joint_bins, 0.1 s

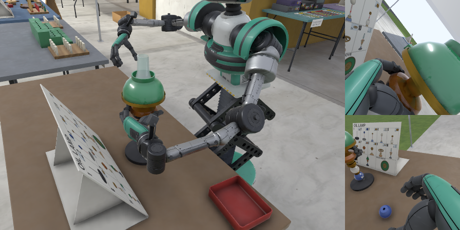R joints 47 71 -33 112 112 -55 16, 475 -169 204, -28 64 -72, 92 40 0, 72, tips 15 3 124, 21 90 125, 4 90 125, -12 91 122, -27 92 108. L joints 48 37 -17 57 129 -98 2, 521 238 185, -59 -80 -1, -80 59 1, 93, tips 15 9 123, 24 -97 126, 6 -100 126, -10 -40 66, -21 -39 59. Torso joints 201. Base. Camera 712 898 618, -34 -76 -55, -92 38 5

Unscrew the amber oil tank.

128 128 128 129 128 128 129 192 128 128 128 128 128 128 128 128 128 128 128 128 128 128 128 127 129 128 129 128 128 128 240 128 128 128 128 125 128 128 130 128 128 128 128 128 128 128 128 128 128 128
